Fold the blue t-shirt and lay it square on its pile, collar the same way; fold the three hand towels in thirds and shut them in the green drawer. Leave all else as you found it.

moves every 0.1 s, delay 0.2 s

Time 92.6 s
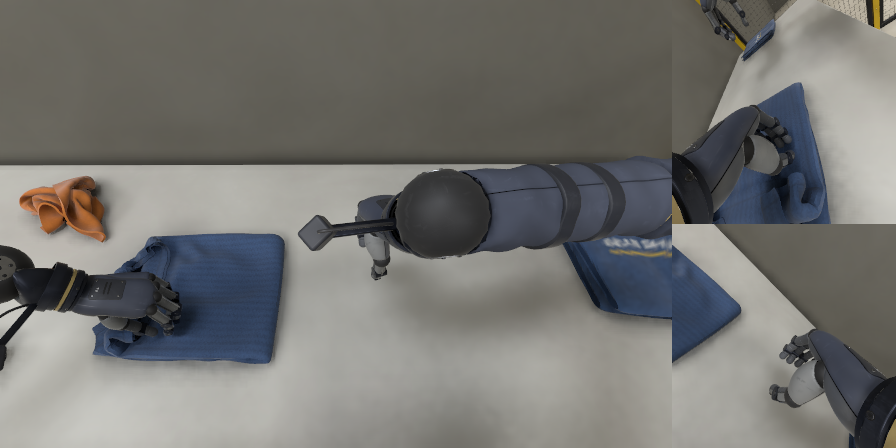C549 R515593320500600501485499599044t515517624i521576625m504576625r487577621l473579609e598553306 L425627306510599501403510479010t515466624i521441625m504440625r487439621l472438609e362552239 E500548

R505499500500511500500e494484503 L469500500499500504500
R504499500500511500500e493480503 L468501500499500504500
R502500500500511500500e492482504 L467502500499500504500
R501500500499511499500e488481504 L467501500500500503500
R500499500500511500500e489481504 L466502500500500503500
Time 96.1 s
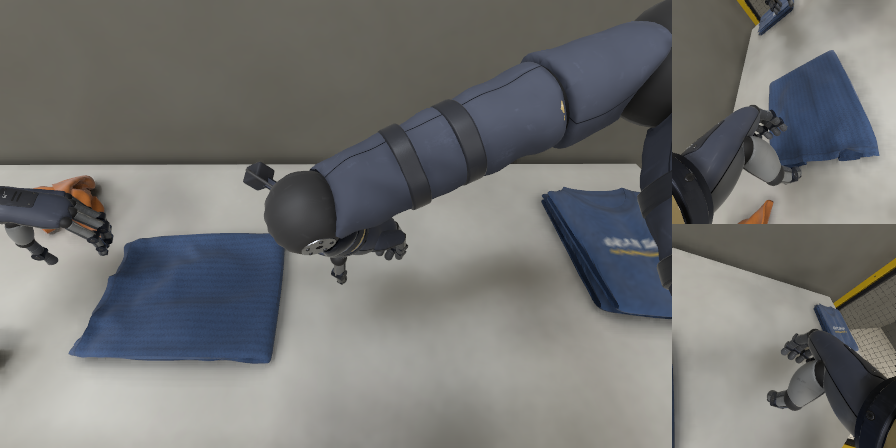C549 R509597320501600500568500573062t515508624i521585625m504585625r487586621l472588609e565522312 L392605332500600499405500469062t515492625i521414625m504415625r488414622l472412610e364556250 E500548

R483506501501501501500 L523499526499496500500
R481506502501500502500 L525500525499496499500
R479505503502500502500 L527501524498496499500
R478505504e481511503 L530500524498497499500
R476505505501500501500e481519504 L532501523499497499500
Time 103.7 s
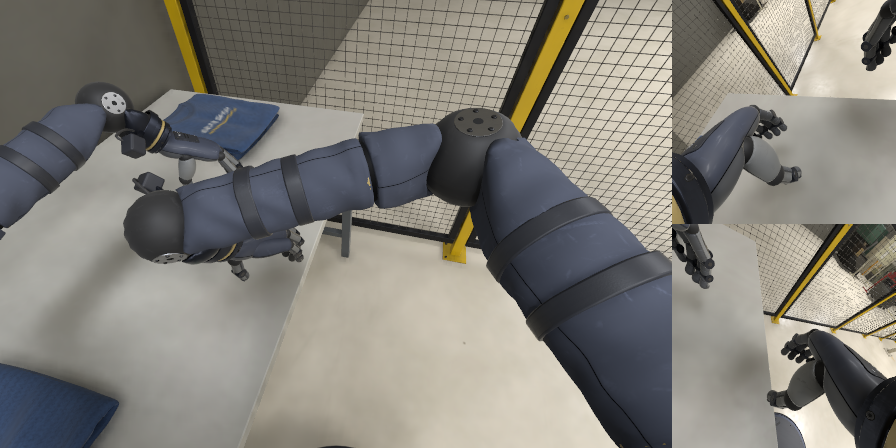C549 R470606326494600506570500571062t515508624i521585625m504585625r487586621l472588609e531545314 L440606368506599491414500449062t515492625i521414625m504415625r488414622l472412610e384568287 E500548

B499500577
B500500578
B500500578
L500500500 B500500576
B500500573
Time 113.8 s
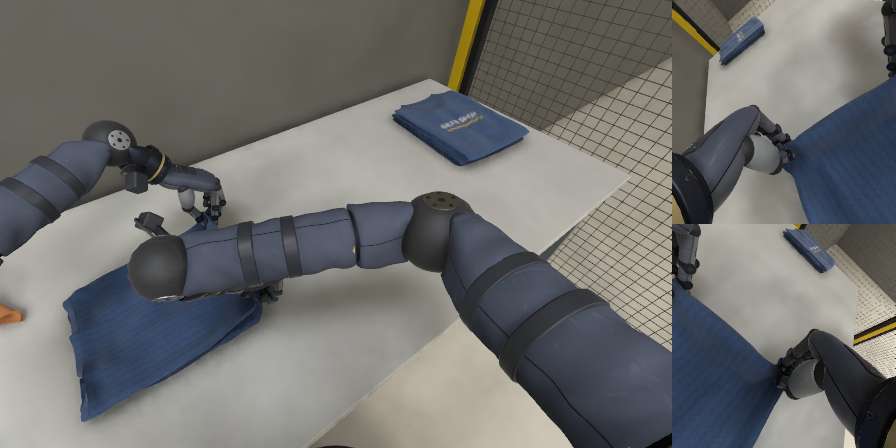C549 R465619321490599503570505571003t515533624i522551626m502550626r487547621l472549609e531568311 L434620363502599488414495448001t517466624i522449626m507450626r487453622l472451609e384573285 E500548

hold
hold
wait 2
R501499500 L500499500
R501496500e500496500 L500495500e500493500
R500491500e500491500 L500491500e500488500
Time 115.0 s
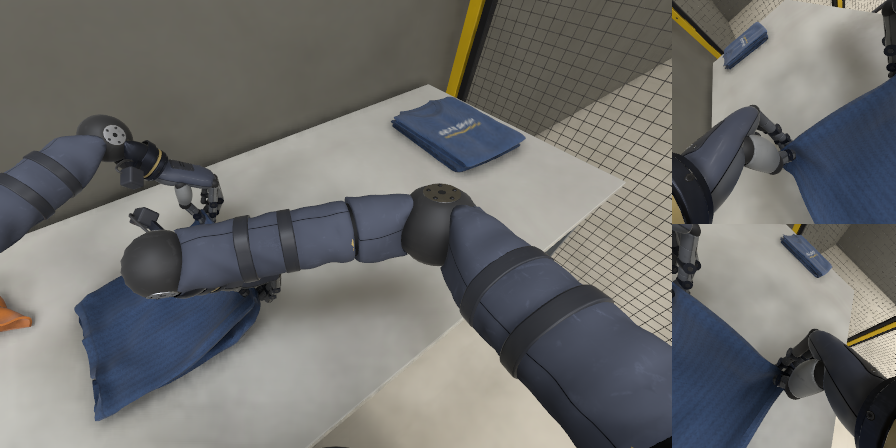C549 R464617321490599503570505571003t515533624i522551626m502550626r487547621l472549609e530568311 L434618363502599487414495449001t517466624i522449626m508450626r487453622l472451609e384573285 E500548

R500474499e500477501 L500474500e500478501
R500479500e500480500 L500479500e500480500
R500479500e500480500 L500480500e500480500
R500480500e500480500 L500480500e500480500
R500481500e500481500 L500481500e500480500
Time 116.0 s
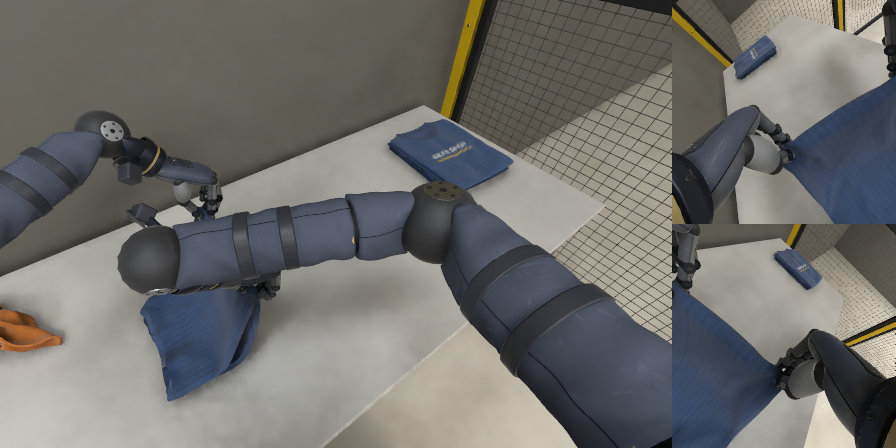C549 R464616321490599503570505571003t515533624i522551626m502550626r487547621l472549609e530566311 L434616363502599487414495449001t517466624i522449626m508450626r487453622l472451609e383571286 E500548

R500479499e500480500 L500479500e500480500
R500479500e500480500 L500480500e500480501
R500481500e500481500 L500481500e500481500
R501482500e500481500 L500481500e501481500
R501480499e501480500 L501480500e501480500
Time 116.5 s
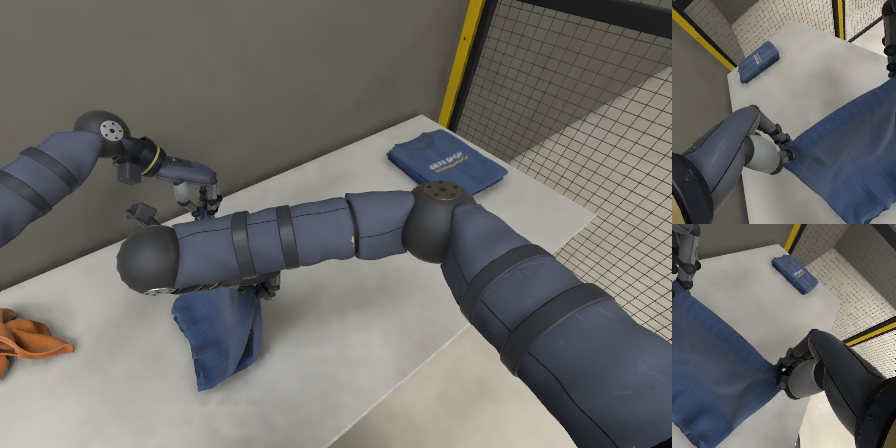C549 R464616321490599503570505571003t515533624i522551626m502550626r487547621l472549609e530567311 L434616363502599487414495449001t517466624i522449626m508450626r487453622l472451609e383572286 E500548

R501478499e500478500 L501478500e500478500
R500478500e500479500 L500478500e500478500
R500478500e500479500 L500478500e500478500
R500479499e500479500 L500479500e500479500
R500480499e500479500 L500479500e500480500
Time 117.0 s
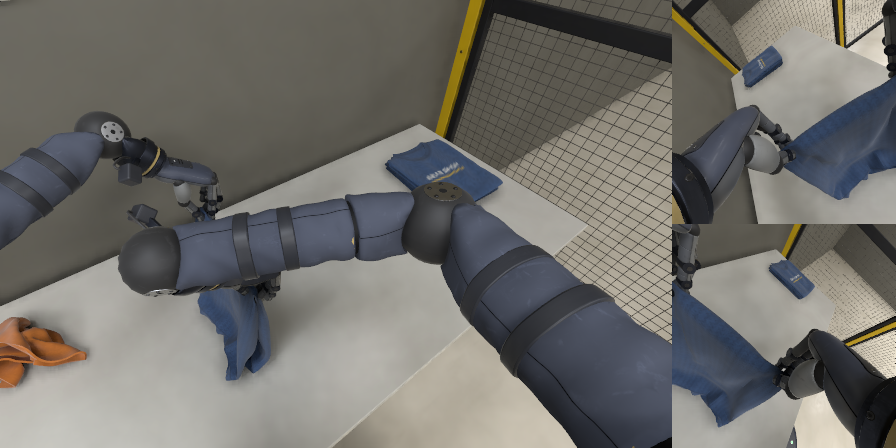C549 R464616321490599503570505571003t515533624i522551626m502550626r487547621l472549609e530567311 L434617363502599487414495448001t517466624i522449626m508450626r487453622l472451609e383572286 E500548

R500480500e500480500 L500479499e500480500
R501478500e501479500 L501479499e500479500
R501479499e501479500 L501480500e500479500
R501483500e500481500 L500483500e501480500
R500488500e500485500 L500487500e501484500
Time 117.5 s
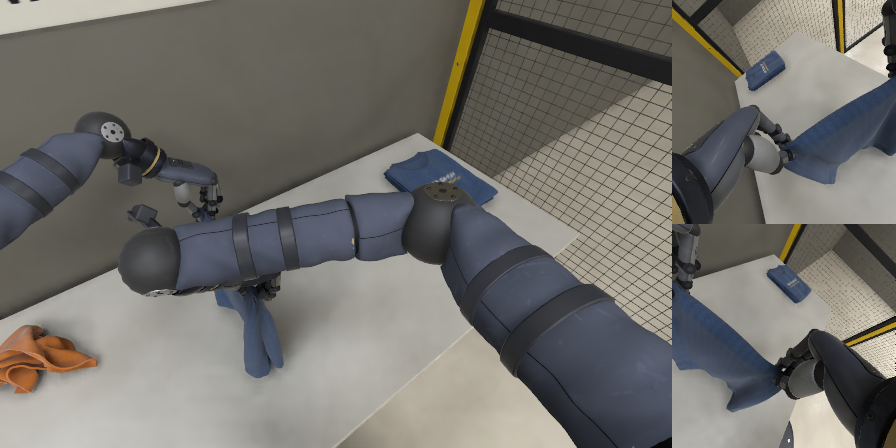C549 R464616321490599503570505571003t515533624i522551626m502550626r487547621l472549609e530567311 L434617363502599487414495448001t517466624i522449626m508450626r487453622l472451609e383572285 E500548

R500492500e500490500 L500491500e500490500
R500496499
hold
hold
hold
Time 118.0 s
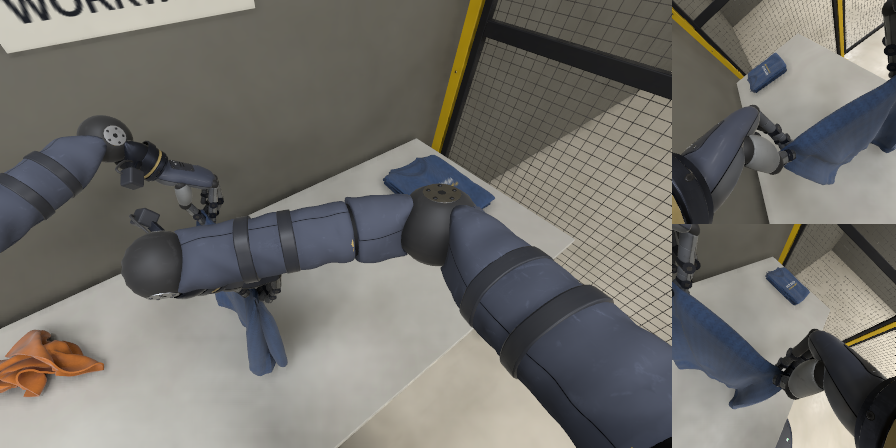C549 R464618321490599503570505571003t515533624i522551626m502550626r487547621l472549609e530566311 L434618363502599487414495449001t517466624i522449626m508450626r487453622l472451609e384572285 E500548

hold
hold
hold
hold
hold
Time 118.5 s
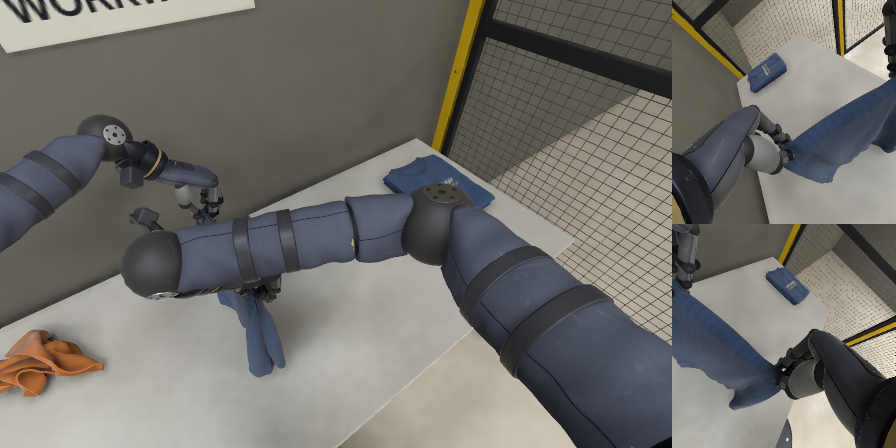C549 R464618321490599503570505571003t515533624i522551626m502550626r487547621l472549609e530566311 L434618363502599487414495449001t517466624i522449626m508450626r487453622l472451609e383572285 E500548

hold
hold
hold
hold
hold
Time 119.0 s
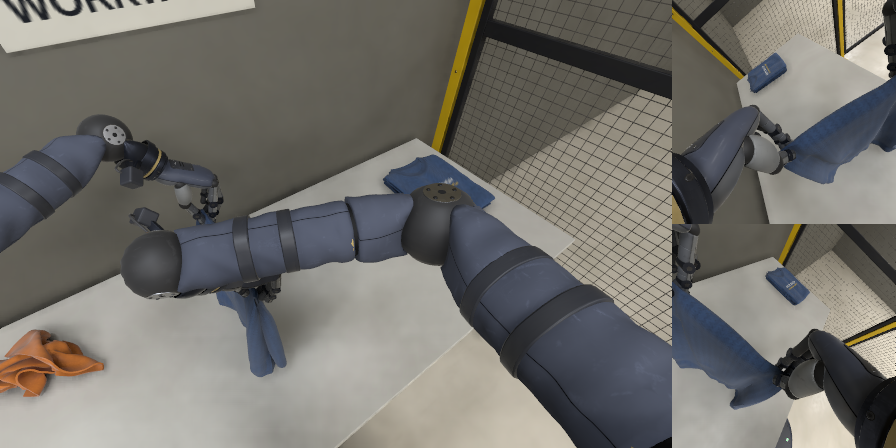C549 R464618321490599503570505571003t515533624i522551626m502550626r487547621l472549609e530566311 L434618363502599487414495449001t517466624i522449626m508450626r487453622l472451609e384572285 E500548

hold
hold
hold
hold
hold
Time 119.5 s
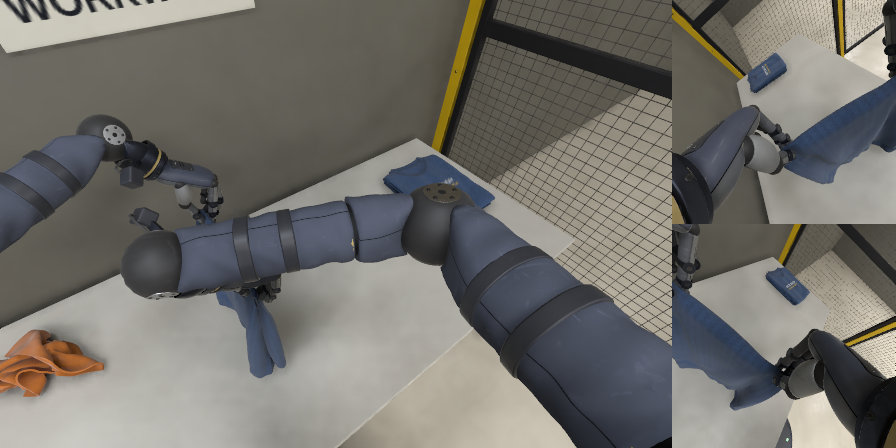C549 R464618321490599503570505571003t515533624i522551626m502550626r487547621l472549609e530566311 L434618363502599487414495449001t517466624i522449626m508450626r487453622l472451609e384572285 E500548

hold
R503490501500498500500e504491503 L501490499501499500500
R506481502501497499500e506482505 L502480499501497500500
R510473503501495499500e510475507 L503471499502495499500
R513469504501494498500e514469508 L504468498502494498500
R515471505502493498500e516469507 L505471498502494498500
R515477505502493498500e517470505 L505478498502493498500e497494499
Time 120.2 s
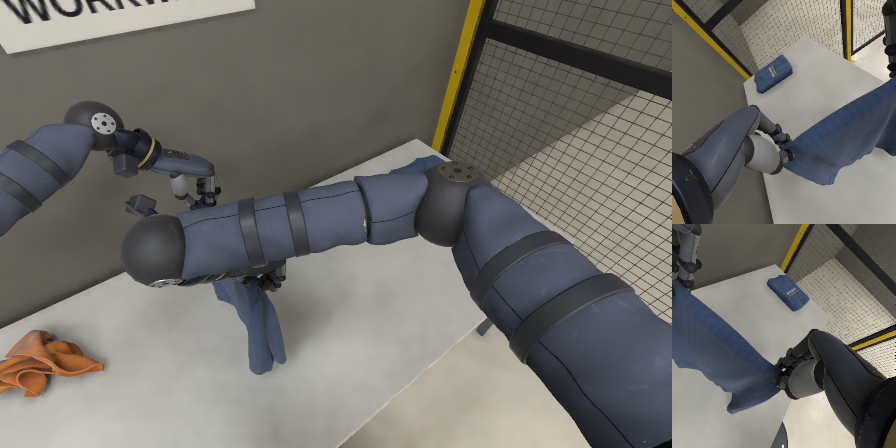C549 R468609322491600504565503576003t516533624i522551626m502550626r487547621l472549609e533560313 L435609363504599490417497444001t517466624i522449626m508450626r487453622l472451609e382569284 E500548

R517484507502492498500e520476505 L506484498502491498500e494495493
R518490508502490498500e523485504 L507489496502490498500
R520492508502489498500e527488504 L508490495503490498500
R522492508502489498500e530482503 L510492494503489498500
R523492509502489499500e529476500 L511493493502489498500
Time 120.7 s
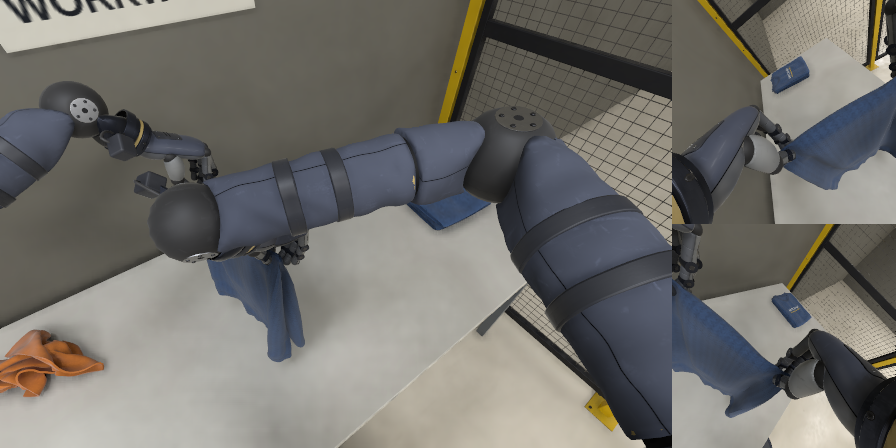C549 R477599326494600507552497585002t516533624i522551626m502550626r487547621l472549609e543546316 L438599361508600495427503431001t517466624i522449626m508450626r487453622l472451609e379565281 E500548

R524493510502489499500e532481499 L512494492502489498500
R524494510502489498500 L512494492503489499500
R524495511503489498500 L513495492503490499500m497513493
R524496510503490499500 L513496491502490498500
R523496510502490499500 L513496491502489498500
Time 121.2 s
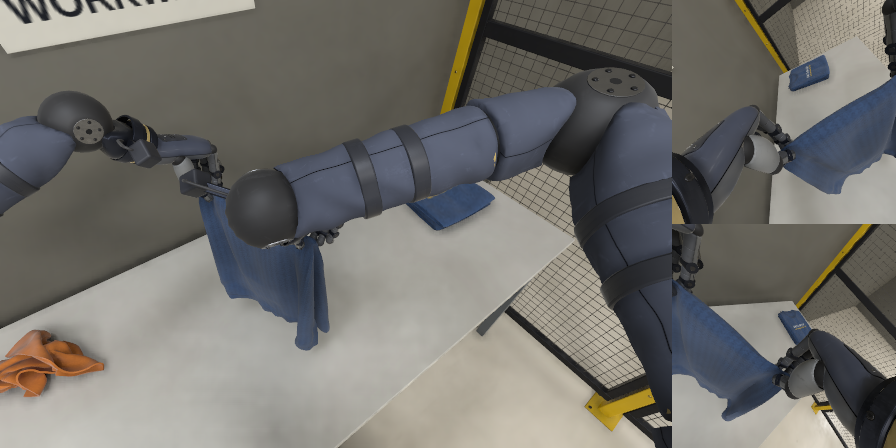C549 R489596332495599510533492594002t517533624i522551626m502549626r487547621l472549609e560537316 L445596358511599502443508418001t516466624i522449626m508450626r487452622l472451609e375564277 E500548

R522497509502489498500 L513497490502489498500
R521497508503489498500 L513498490502489499500
R519498507503489499500 L512498490503489499500
R518498507503490500500i496475487 L513498490503490499500
R518498507504490500500 L513499489503490500500
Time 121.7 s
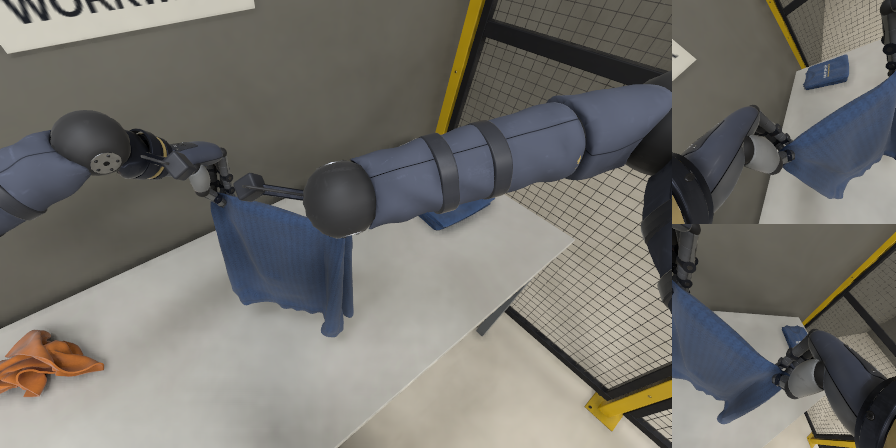C549 R501594337495599514513487598002t517533624i522551626m502549626r487547621l472549609e578535313 L452594353513599509461514409001t515466624i522449626m504450626r487452622l472451609e375565276 E500548

R518499507504489500500 L514499489504489500500
R518499507504489500500 L514499488504489500500
R517499506504490500500 L514499488504490501500
R516499506504490500500 L515499487503490501500
R516499506504490500500 L515499487503489500500
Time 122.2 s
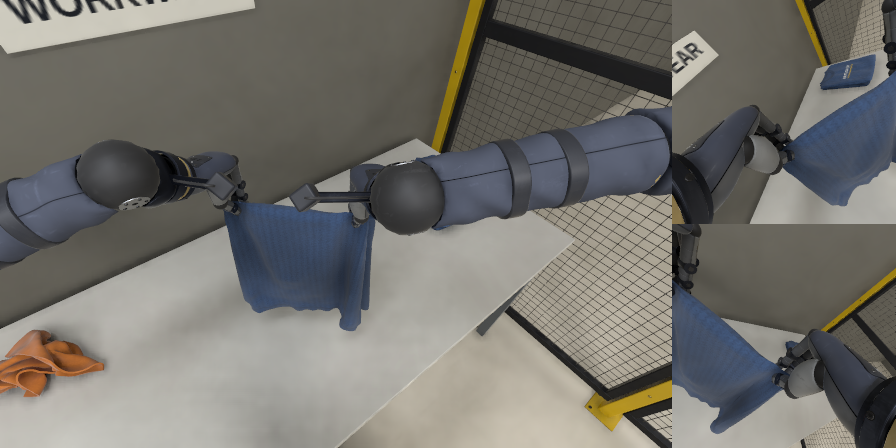C549 R511594342492598520493480598002t518534624i522552626m502549626r487547621l472549609e595536307 L459594347511598519480521404001t515466624i522449626m504450626r487452622l472451609e377568278 E500548

R516499506503490500500 L515499487504489500500e514506517
R515499505503489500500 L516499486504490500500
R514499505504489501500 L516499485504490500500
R514499505504490501500 L516500485503489500500
R514500505504490500500 L516500485503489500500
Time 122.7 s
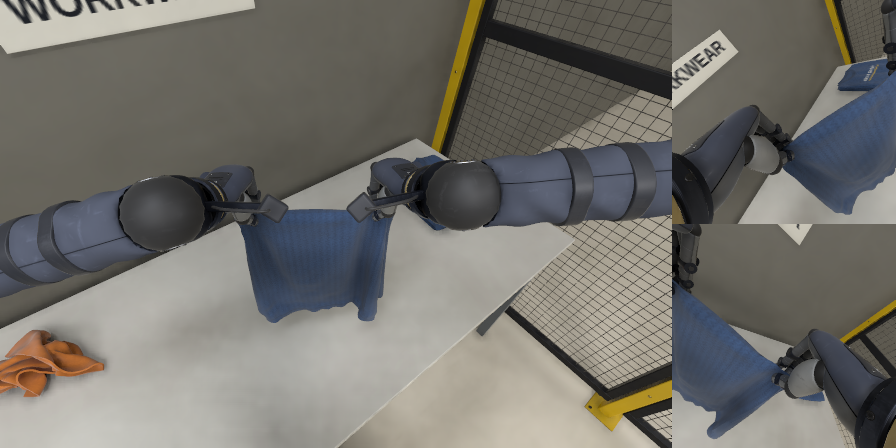C549 R519593345488596525474473593002t518534624i522552626m502549626r487547621l472549609e609538298 L467593341507596528500528404001t515466624i522449626m504450626r487452622l472451609e385572287 E500548

R513500505504490500500 L516500485504490501500
R510500504503492500500 L513500488503492501500
R507499502502494500500 L509500492502495500500
L503500496501497500500
hold
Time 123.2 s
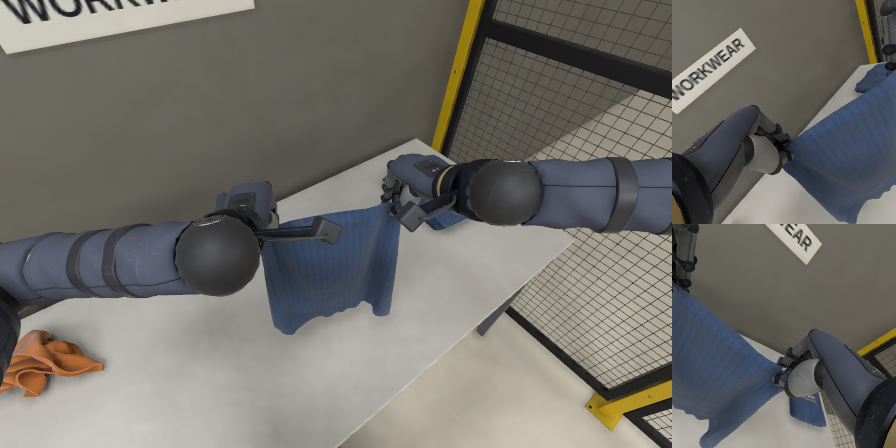C549 R525593348483594528457467584002t519534624i522552626m502549625r487547621l472549609e619541288 L475593333501594535517534408001t514466624i522449626m504450627r487452622l472451609e401578299 E500548

hold
hold
hold
R501500500 L501499499
hold
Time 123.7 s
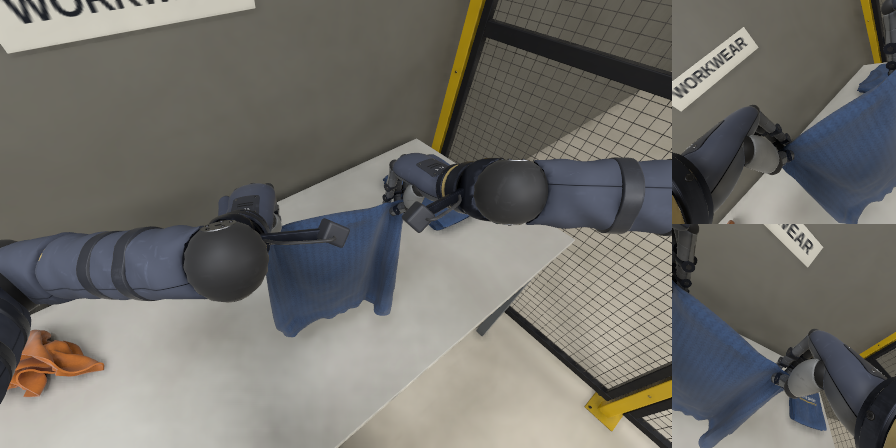C549 R525593348483594529457467584001t519534624i522552626m502549625r487547621l472549609e620541288 L475593333500594535518534408001t514466624i522449626m504450627r487452622l472451609e402578299 E500548

hold
hold
hold
hold
hold
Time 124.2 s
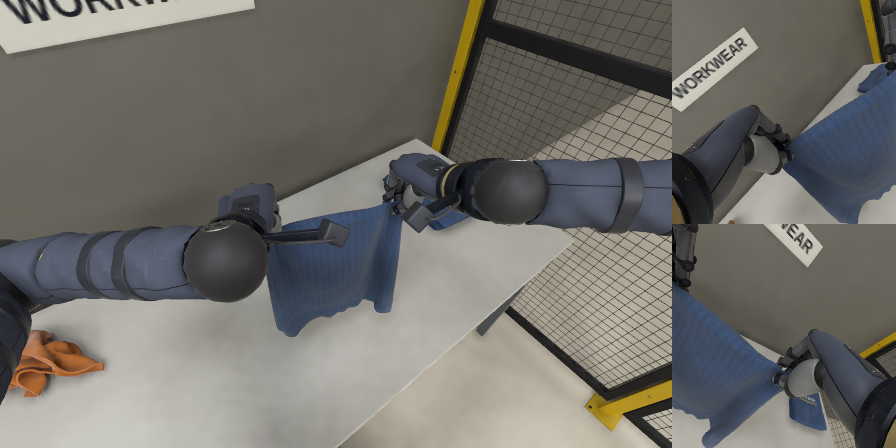C549 R525593348483594528457467584001t519534624i522552626m502549625r487547621l472549609e620541288 L475593333500594535518534408001t514466624i522449626m504450627r487452622l472451609e402578299 E500548

hold
hold
hold
hold
hold
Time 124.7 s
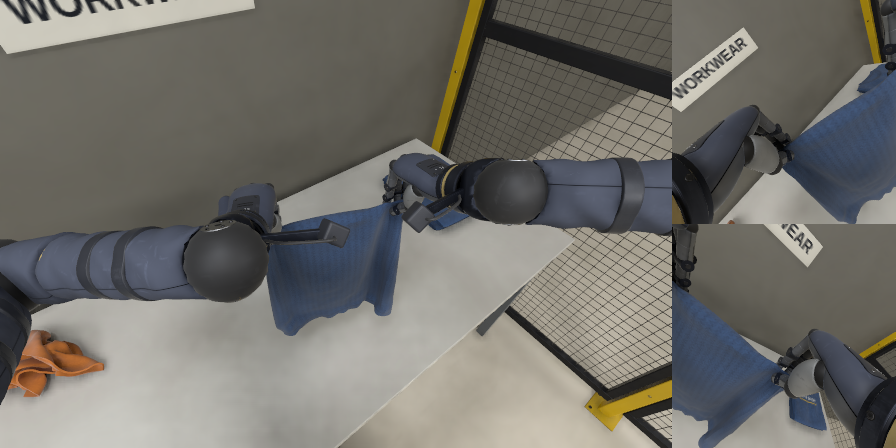C549 R525593348483594528457467584001t519534624i522552626m502549625r487547621l472549609e620541288 L475593333500594535518534408001t514466624i522449626m504450627r487452622l472451609e402578299 E500548

hold
hold
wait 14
Re502514499
Re504527498
Re503530498 Le499497500
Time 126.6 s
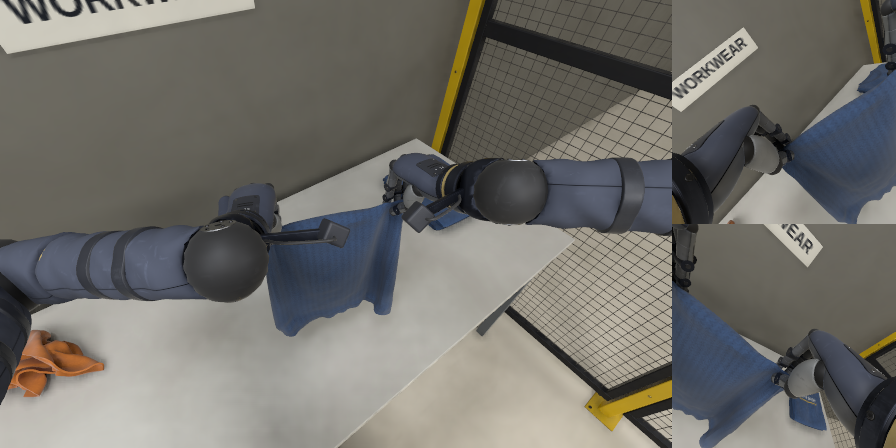C549 R525593348483594529457467584001t519534624i522552626m502549625r487547621l472549609e620543288 L475593333500594535518534408001t514466624i522449626m504450627r487452622l472451609e402578299 E500548

Re501530498
R500500500e500529498
Re500530497
Re498530497
Re497528497
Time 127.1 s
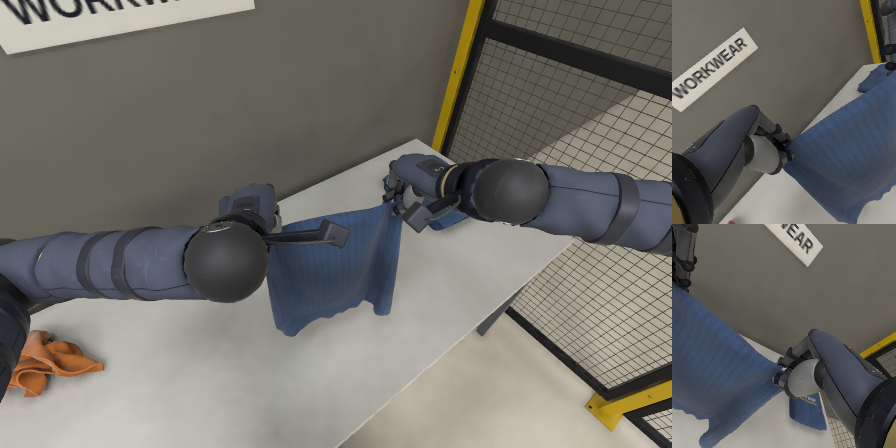C549 R525593348483594528457467584001t519534624i522552626m502549625r487547621l472549609e621556287 L475593333500594535518534408001t514466624i522449626m504450627r487452622l472451609e402578299 E500548

Re495530497 L500500500
Re494532496
Re491532496
Re489533496
Re486534496
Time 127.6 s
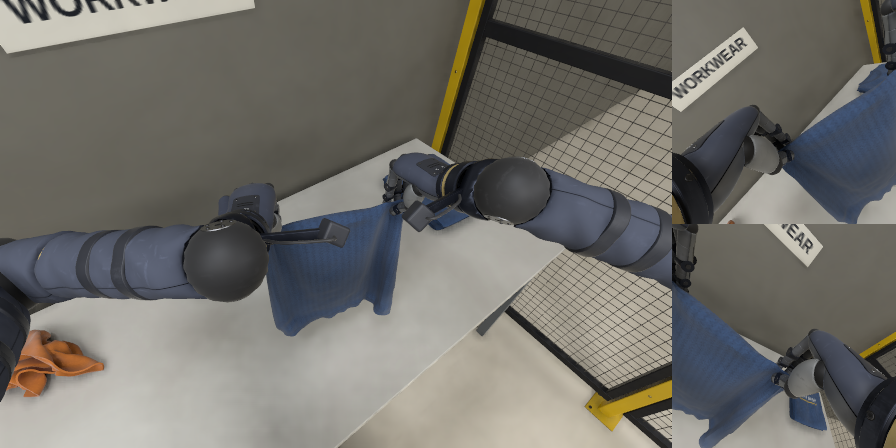C549 R525593348482594528457467584001t519534624i522552626m502549625r487547621l472549609e618573285 L475593333500594535518534408001t514466624i522449626m504450627r487452622l472451609e402577299 E500548

Re483534496
Re480534495
Re479532495
Re486520497
hold
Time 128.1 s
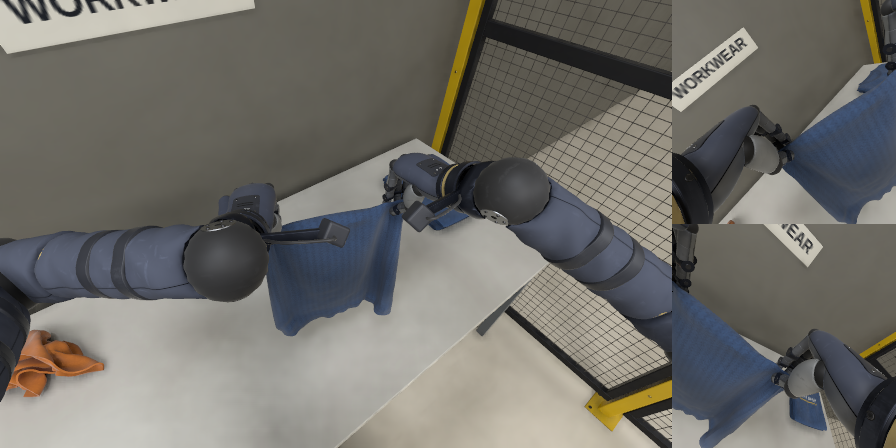C549 R525593348482594528457467584001t519534624i522552626m502549625r487547621l472549609e610591283 L475593333500594535518534408001t514466624i522449626m504450627r487452622l472451609e402578299 E500548

hold
hold
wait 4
B500500497
B500500489
B500500479
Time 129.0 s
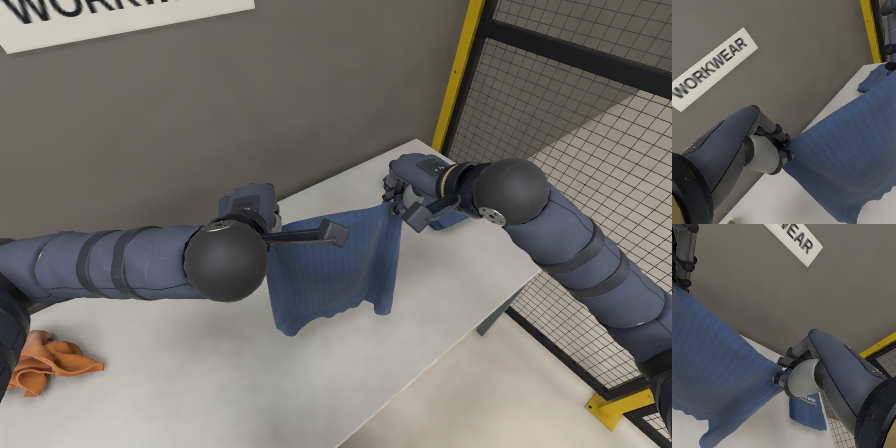C549 R525593348483594529457467584001t519534624i522552626m502549625r487547621l472549609e607596282 L475593333500594535518534408001t514466624i522449626m504450627r487452622l472451609e402578300 E500548

B500500471
B500500463
R502500499 B500500456
R502500499 L501500500 B500500449
B500500442
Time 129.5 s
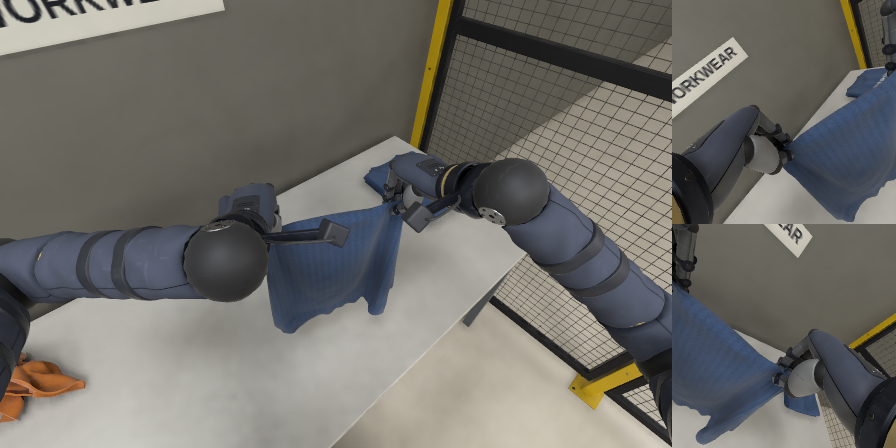C549 R525593348483594529457467584001t519534624i522552626m502549625r487547621l472549609e607596282 L475593333500594535518534408001t514466624i522449626m504450627r487452622l472451609e402578299 E500548

L501499499 B500500436
B500500431
B500500427
R501499499 B500500423
R501499499 B500500421
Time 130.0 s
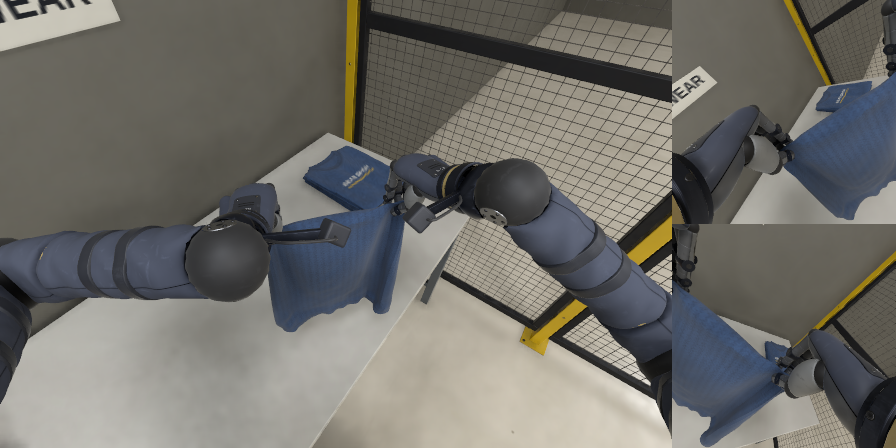C549 R526593348483594528457467584002t518534624i522552626m502549625r487547621l472549609e607596282 L476593333500594535518534408001t515466624i522449626m504450627r487452622l472451609e402578300 E500548

B500500419
B500500419
L501500499 B500500419
B500500420
B500500421
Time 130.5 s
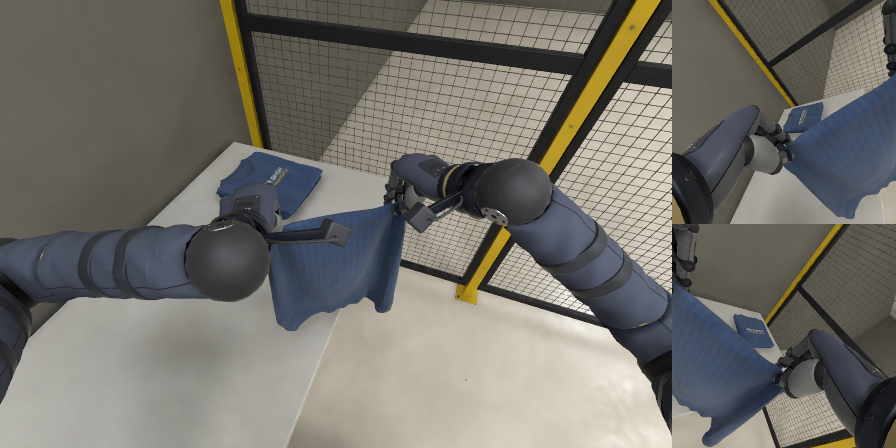C549 R526593348483594528457467584002t518534624i522552626m502549626r487547621l472549609e607596282 L476593333500594535518534408001t515466624i522449626m504450627r487452622l472451609e402578300 E500548

L499499499 B500500424
B500500429
B500500434
B500500439
B500500445
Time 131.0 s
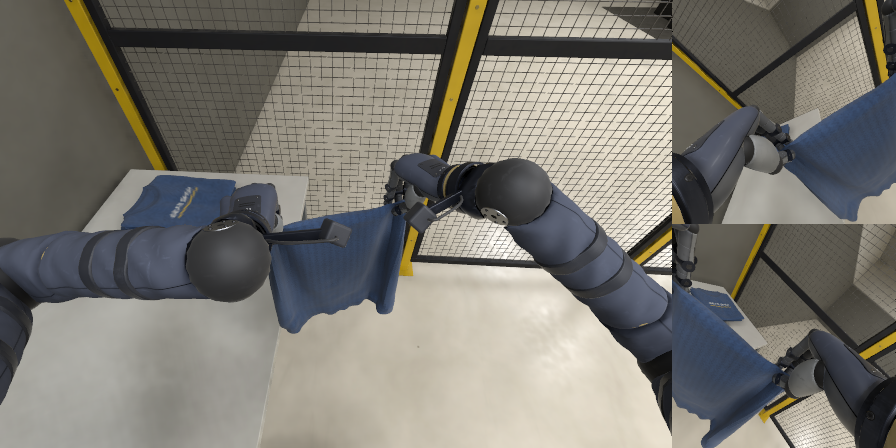C549 R526593348482594528457467584002t517534624i522552626m502549626r487547621l472549609e607596282 L476593333500594535518534408001t516466624i522449626m504450627r487452622l472451609e402578300 E500548

B500500452
R499500500 B500500459
B500500467
L498500500 B500500475
R498499500 B500500483
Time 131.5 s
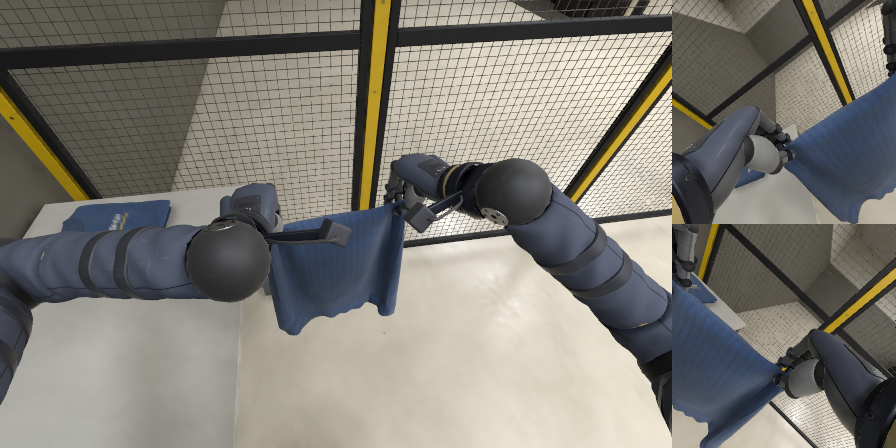C549 R526593348482594529457467584002t517534624i522552626m502549626r487547621l472549609e607596282 L476593333500594535518534408001t516466624i522449626m504450626r487453622l472451609e402578300 E500548

L498500499 B500500492
B503500499
B511500501
L499500501 B520500501
B529500500
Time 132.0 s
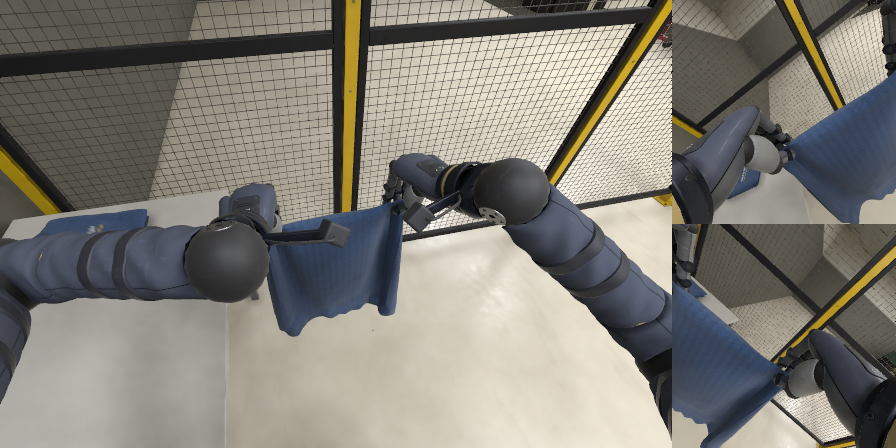C548 R525593348482594529457467584002t517534624i522552626m502549626r487547621l472549609e606596282 L475593333500594535518535408001t517466624i522449626m504450626r487453622l472451609e402578300 E500548

B537500500
B545500500
B552500500
B558500500
B562500500
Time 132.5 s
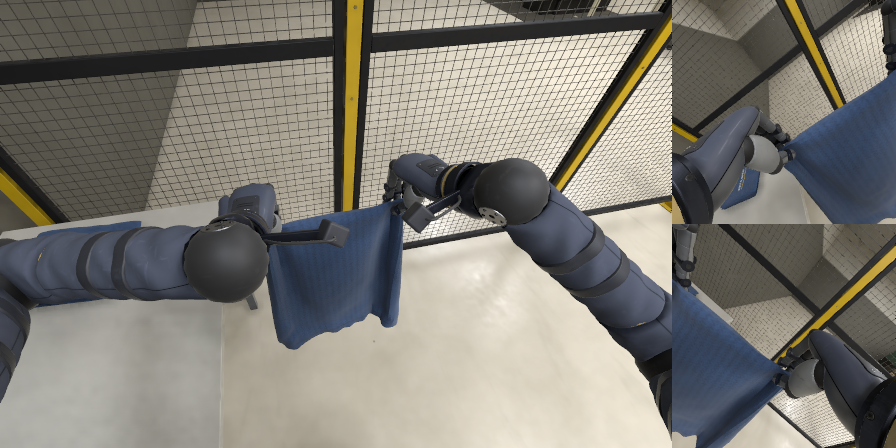C548 R525593348483594529457467584002t517534624i522552626m502549626r487547621l472549609e607596282 L475593333500594535518535408001t517466624i522449626m504450626r487453622l472451609e402578300 E500548

B564500500
B566500500
B567500501
B566500501
B563500500
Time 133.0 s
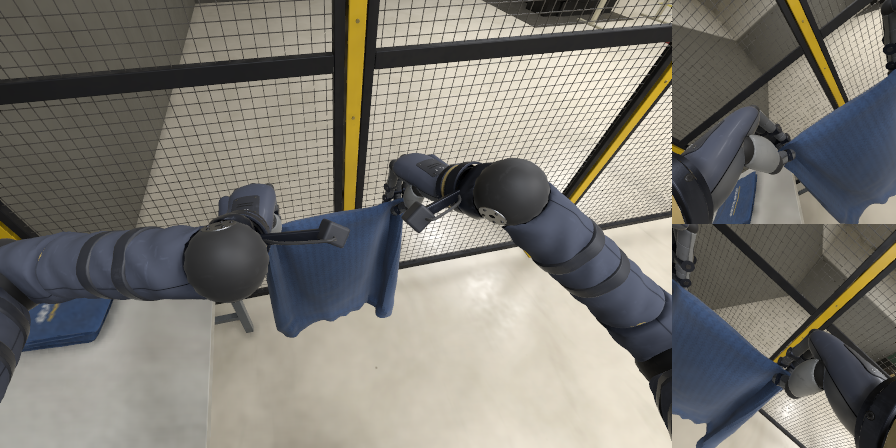C549 R525593348483594529457467584002t517534624i522552626m502549626r487547621l472549609e607596282 L475593333500594535518534408001t517466624i522449626m504450626r487453622l472451609e402578299 E500548

B559500500
B554500500
B547500500
B540500500
B532500500
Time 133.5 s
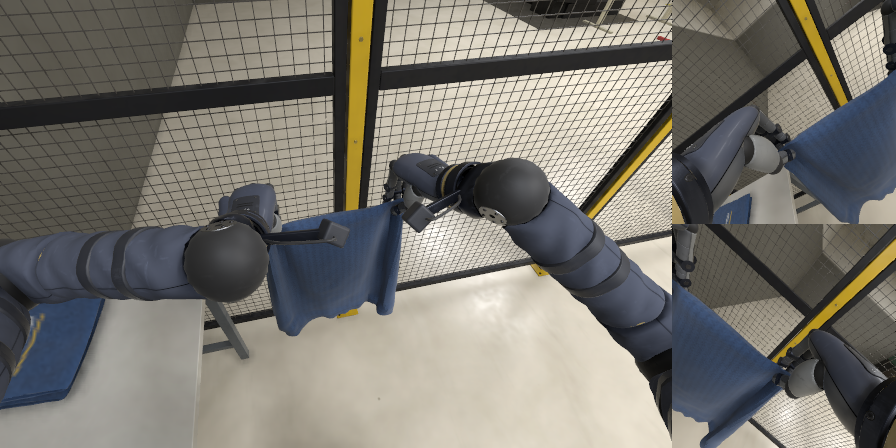C549 R525593348483594528457467584002t517534624i522552626m502549626r487547621l472549609e607596281 L475593333500594535518534408001t517466624i522449626m504450626r487453622l472451609e402578299 E500548

B524500500
B515500500
B506500501
B501500504
B502500510
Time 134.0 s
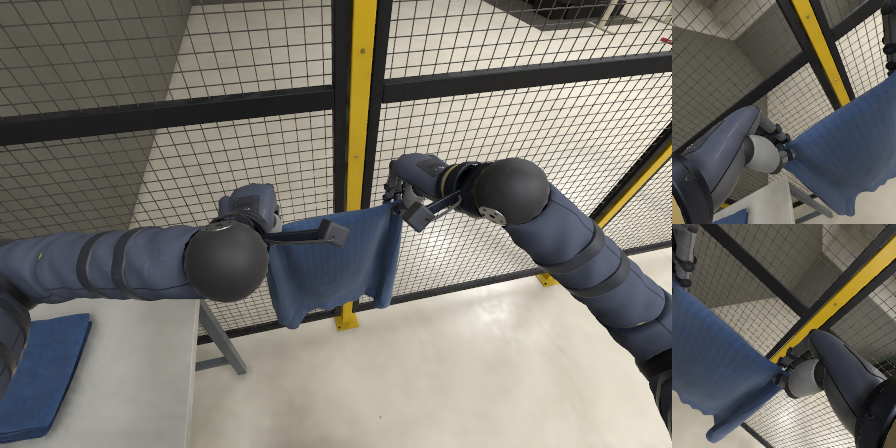C549 R525593348483594528457467584002t517534624i522552626m502549626r487547621l472549609e607596281 L475593333500594535518534408001t517466624i522449626m504450626r487453622l472451609e402578298 E500548

B506500518
B509500525
R498502505 B511501532
R498501503 L498501503 B513501538
B515501544
